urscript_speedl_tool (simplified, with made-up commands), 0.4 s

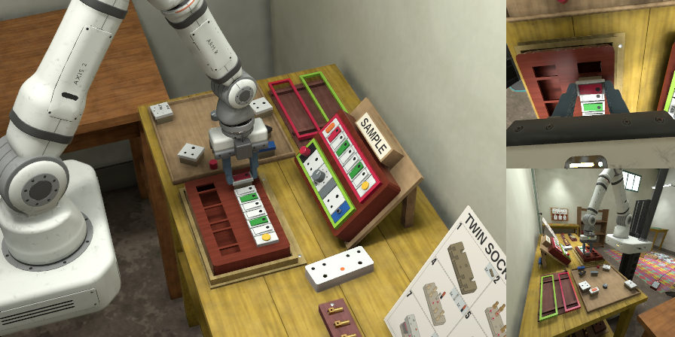R -89 1146 1314, 0 100 0, 96 0 29, 42. Base. Camera 1225, -4 65 76, 100 6 0

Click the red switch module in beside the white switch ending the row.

speedl(in_tool([0.000, 0.000, 0.056, 0.00, 0.00, 0.00]), a=5)
rq_move(180)
set_base([0.000, 0.000, 0.000])
